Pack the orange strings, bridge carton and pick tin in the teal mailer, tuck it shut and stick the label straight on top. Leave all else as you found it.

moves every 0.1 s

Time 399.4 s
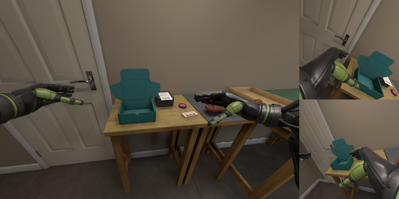C529 R551550323409541510495467594096t515488623i521606624m504606625r487607622l472604602e612605260 L435539329562542567570511429096t515512623i521394624m504394625r487393622l472396602e379584270

L501499500
R500499500 Lm500502500
R501499499 L500499499i498500500m500519499r500511501l500502501
R501499499 L500499499i496500500m500544485r500542494l502524507
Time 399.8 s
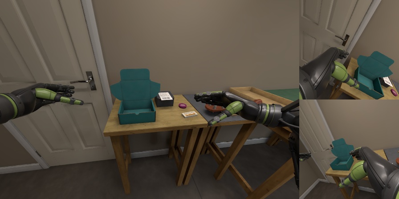C529 R551550323409541510495467594096t515488623i521606624m504606625r487607622l472604602e612605261 L435539329562542567570511429096t515512623i520394624m504406625r487400622l472397603e379584270

Li495500500m501555462r502564467l506554496
Lm502542456r503552448l507561468
Li498500500m502518468r502524456l504538454
Ll502512463
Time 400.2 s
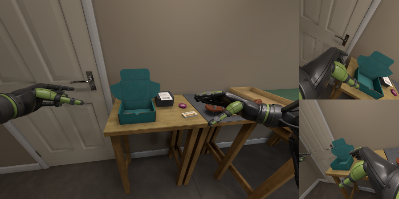C529 R551550323409541510495467594096t515488623i521606624m504606625r487607622l472604602e613605260 L435539329562542567570511429071t515512623i516396624m506456580r490460572l478462570e379584270

Lm501501494r500500495l500500483
Lm500500496r500499495l501500494
Rm500498500 Lr500499496
Ri498500500m500481499r500489501l500498501
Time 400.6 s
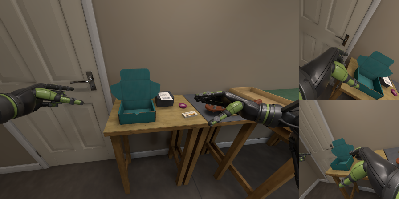C529 R551550323409541510495467594096t515488623i521606624m504605625r487606622l472604602e613605260 L435539329562542567570511429072t515512623i516395624m506456575r490460567l479461560e379584270

Ri496500500m500456485r500458494l502476507 Lr500500499
Ri495500500m502444462r502436467l506446496
Rm502458456r503449447l507439468
Ri498500500m502482468r502476456l504462454
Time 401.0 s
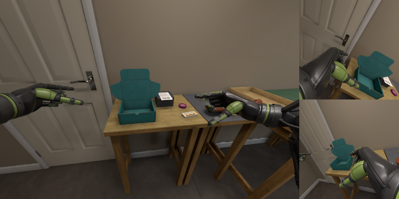C529 R551550323409541510495467594073t515488623i516605624m505548591r489543591l477551598e613605260 L435539329562542567570511429072t515512623i516395624m506456575r490460566l479461559e379584270

Rl502488463
Rm500499494l500500483
Rm500500496r500501495l501500494
R500498500r500500498 L500498500
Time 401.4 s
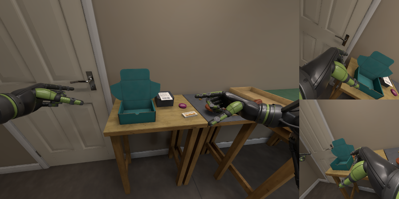C529 R551550323409541510495467594072t515488623i516605624m506544575r490540568l479539560e613605260 L435539329562542567570511429072t515512623i516395624m506456575r490460566l479461559e379584270

R500494500r500500498e500495500 L500494500e500495500
R501489500r500500499e500489499 L501488499e500489500
R501483499e500484499 L501483499e501484500
R501479499e500480500 L501479500e500479500
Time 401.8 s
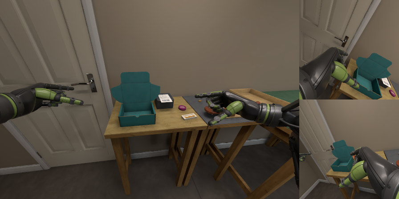C529 R551550323409541510495467594072t515488623i516605624m506544575r490540567l479539559e613606261 L435539329562542567570511429072t515512623i516395624m506456575r490460566l479461559e379585270

R500474500r500500499e501476502 L500474500e498473499
R500474500e501475503 L500473499e497472499
R501477499e500478502 L501476499e499476499
R501479499e500480500 L501478500e500480500
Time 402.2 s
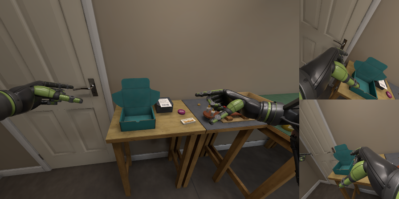C529 R551548323409541510495467594072t515488623i516605624m506544575r490540566l479539559e613605261 L436538329562542567569511429072t515512623i516395624m506456575r490460566l479461559e378582269

R500479500e500479500 L500478500e500480500
R500480500e500480499 L500480499e501482500
R501479499e500480499 L501479499e501481500
R501478499e500479500 L501478499e500479501
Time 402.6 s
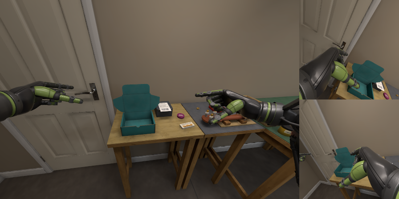C529 R551549323409541510495467594072t515488623i516605624m506544575r490540566l479539559e613604261 L435538329562542567569511429072t515512623i516395624m506456575r490460566l479461559e378582269

R500479499e500480500 L500479499e500480500
R500479499e500480500 L500479499e500480500
R500478499e500479500 L501478499e500479500
R501478499e500479500 L501477499e500478500
